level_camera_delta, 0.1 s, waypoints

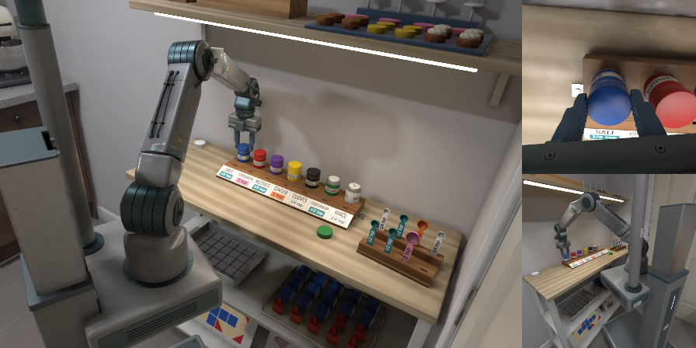R -27 615 1248, 1 100 0, 91 -1 -41, 45. Base. Camera 1544, 3 50 86, 100 -6 0

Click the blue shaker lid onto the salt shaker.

R500514500500500500490 B501500501
